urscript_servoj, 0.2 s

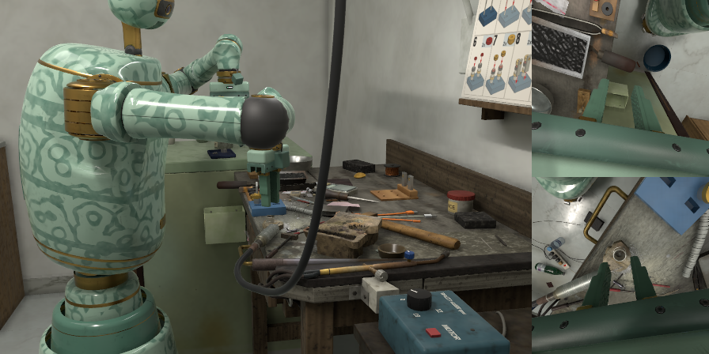R joints 100 19 -91 114 -130 110 -90, 417 -29 64, 1 -1 -100, 51 86 0, 28. L joints 119 88 -77 144 -116 136 -73, 300 332 197, -1 0 -100, -99 -14 1, 32. Torso joints 219. Base. Camera 431 -1193 376, -2 98 -22, 100 1 -2
servoj([1.7398, 0.3353, -1.5800, 1.9871, -2.2752, 1.9178, -1.5677]) # right
rq_move(191) # right
servoj([2.0840, 1.5367, -1.3382, 2.5120, -2.0241, 2.3667, -1.2769]) # left
rq_move(182) # left
set_torso([0.219])
set_base([0.000, 0.000, 0.0000])

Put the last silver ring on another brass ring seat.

servoj([1.7372, 0.3339, -1.5825, 1.9862, -2.2777, 1.9157, -1.5656]) # right
set_base([0.000, 0.000, 0.0002])
